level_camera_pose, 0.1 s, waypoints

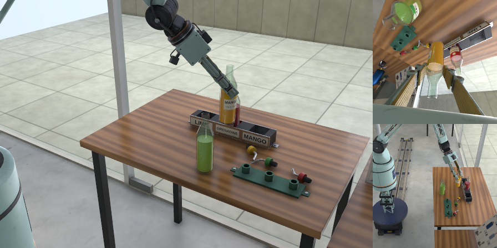R 137 507 1255, 63 77 12, -18 0 98, 57. Base. Camera 747, 0 46 89, 100 1 0
R534627564563577512482500598057 B500500500

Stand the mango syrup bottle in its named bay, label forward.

R540628566565576502497500600048
